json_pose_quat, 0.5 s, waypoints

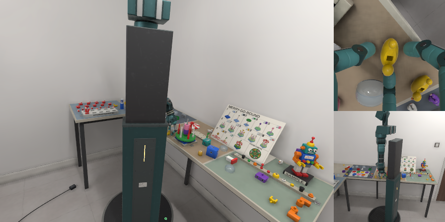R 204 -225 818, 10 4 -99, 73 67 10, 43, tips 0 -30 152, 26 15 153, -26 15 152. Base. Camera -943 82 1391, 92 -22 -32, -20 -98 9
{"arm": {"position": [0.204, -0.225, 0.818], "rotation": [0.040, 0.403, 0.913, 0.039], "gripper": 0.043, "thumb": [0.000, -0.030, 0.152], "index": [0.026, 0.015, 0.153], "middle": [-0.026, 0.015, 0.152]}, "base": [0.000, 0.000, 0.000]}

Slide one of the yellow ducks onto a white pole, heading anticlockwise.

{"arm": {"position": [0.204, -0.223, 0.816], "rotation": [0.040, 0.403, 0.913, 0.042], "gripper": 0.001, "thumb": [0.000, -0.012, 0.148], "index": [0.006, 0.003, 0.146], "middle": [-0.006, 0.003, 0.145]}}
